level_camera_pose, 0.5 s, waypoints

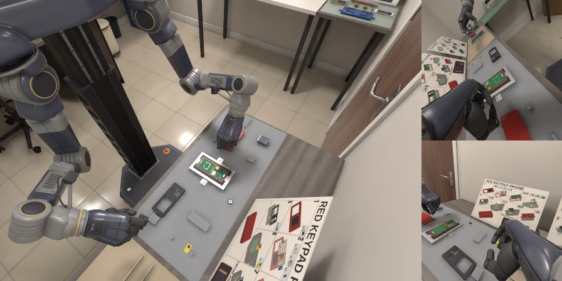R -209 600 163, 36 85 39, 90 -21 -38, 5, tips 18 33 106, 18 61 108, 7 44 74, -9 40 66, -21 39 59. L 47 676 450, 6 100 -3, 51 -1 86, 2, tips 18 -34 106, 18 -57 108, 6 -45 63, -10 -42 56, -22 -42 51. Base. Camera 736, -1 82 57, 100 2 0
R448650291536585539590479462005t500500500i500500500m500500500r500500500l500500500 L512669363506600497551499586002t500500500i500500500m500500500r500500500l500500500 B500500500

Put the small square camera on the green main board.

R448650291535586538590480462005t500501500 L508674340506600496556500583000t501494497i501505497r501501501
